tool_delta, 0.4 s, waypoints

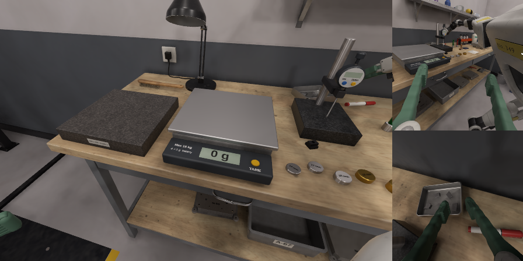R 666 293 726, -30 66 69, 95 12 29, 34. L -209 230 37, 91 7 41, 41 6 -91, 124. Camera 408, 0 62 78, 100 0 0

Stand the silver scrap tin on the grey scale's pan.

R469507584499500500500 L500500500
